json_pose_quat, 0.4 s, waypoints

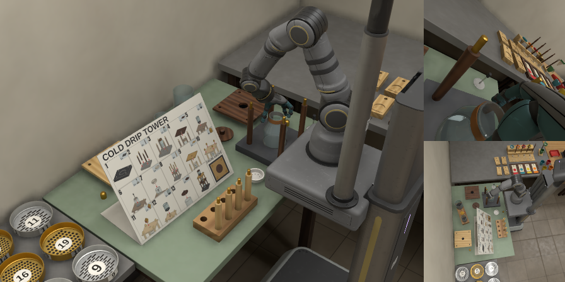R 313 -93 137, 1 -1 -100, -52 -85 0, 80, tips 13 -8 104, 20 83 106, 5 86 105. Base. Camera -425 1202 1237, 48 -61 -63, -79 -61 -1
{"arm": {"position": [0.313, -0.093, 0.137], "rotation": [0.004, 0.962, -0.272, 0.006], "gripper": 0.080, "thumb": [0.013, -0.008, 0.104], "index": [0.020, 0.083, 0.106], "middle": [0.005, 0.086, 0.105]}, "base": [0.000, 0.000, 0.000]}

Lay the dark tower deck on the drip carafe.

{"arm": {"position": [0.338, -0.113, 0.212], "rotation": [0.003, 0.971, -0.241, 0.006], "gripper": 0.081, "index": [0.020, 0.086, 0.105], "middle": [0.005, 0.087, 0.105]}}
